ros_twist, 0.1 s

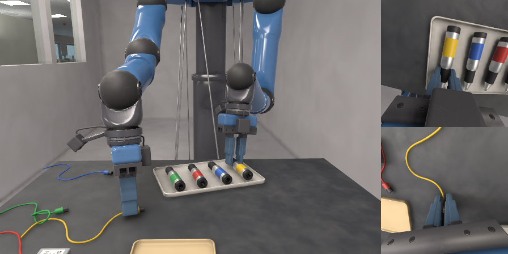R 733 -127 880, 15 6 -99, -91 -38 -17, 10. L 480 84 887, 18 -6 -98, 34 -93 12, 19. Camera 1214 42 1158, -97 -10 -24, -10 99 -1

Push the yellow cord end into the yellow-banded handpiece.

right_twist: {linear: {x: -0.073, y: 0.099, z: 0.040}, angular: {x: -0.07, y: 0.29, z: 0.85}}
right_gripper: {position: 0.000}
left_twist: {linear: {x: 0.072, y: 0.000, z: 0.059}, angular: {x: 0.43, y: -0.55, z: -0.60}}
left_gripper: {position: 0.000}
